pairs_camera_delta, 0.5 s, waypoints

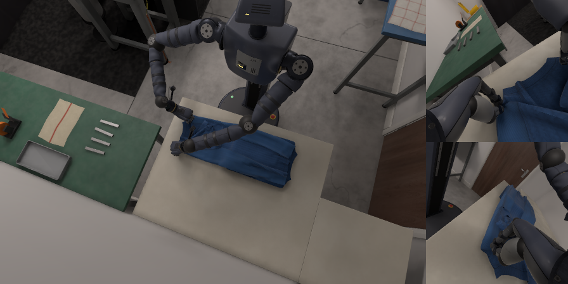R -136 -149 1468, 21 31 93, 93 24 -29, 0, tips 14 41 121, 21 46 124, 6 45 124, -12 47 122, -28 49 110. L -192 39 1437, 10 26 96, 97 17 -15, 0, tips 15 -35 124, 21 -50 125, 8 -48 126, -13 -47 121, -28 -49 110. Base. Camera 2196, -8 -26 -96

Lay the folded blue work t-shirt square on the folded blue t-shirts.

R: position x=+1 y=+1 z=+0 rotation rx=+0.2 ry=-0.2 rz=+0.0 grip=+13 thumb thumb_x=+0 thumb_y=-12 thumb_z=+1 index index_x=+2 index_y=+19 index_z=+2 middle middle_x=-3 middle_y=+21 middle_z=+2 ring ring_x=+0 ring_y=+18 ring_z=+1 little little_x=-1 little_y=+17 little_z=+1 | L: position x=+1 y=+1 z=+4 rotation rx=+0.1 ry=+0.1 rz=+0.0 thumb thumb_x=+5 thumb_y=-35 thumb_z=-17 index index_x=-2 index_y=+21 index_z=-10 middle middle_x=-3 middle_y=+11 middle_z=-6 ring ring_x=+0 ring_y=+0 ring_z=+0 little little_x=+0 little_y=+0 little_z=+0 | base forward=+0 left=+0 turn_left=+0.0
